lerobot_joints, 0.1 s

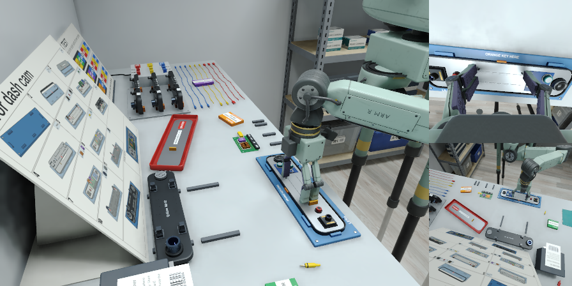R joints -90 100 72 127 71 98 135, 552 153 27, 0 0 -100, 9 -100 0, 90. Torso joints 539. Base. Camera 887 676 507, -21 -83 -52, -97 25 -2
{"j1.pos": -90.3, "j2.pos": 99.8, "j3.pos": 71.7, "j4.pos": 127.0, "j5.pos": 71.0, "j6.pos": 98.3, "j7.pos": 135.1, "grip.pos": 75, "t1.pos": 538.7, "forward.pos": 0.0, "left.pos": 0.0, "turn_left.pos": 0.0}

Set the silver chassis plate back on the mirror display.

{"j1.pos": -90.3, "j2.pos": 100.2, "j3.pos": 71.1, "j4.pos": 126.6, "j5.pos": 70.4, "j6.pos": 98.7, "j7.pos": 135.1, "grip.pos": 84, "t1.pos": 538.8, "forward.pos": 0.0, "left.pos": 0.1, "turn_left.pos": 0.0}
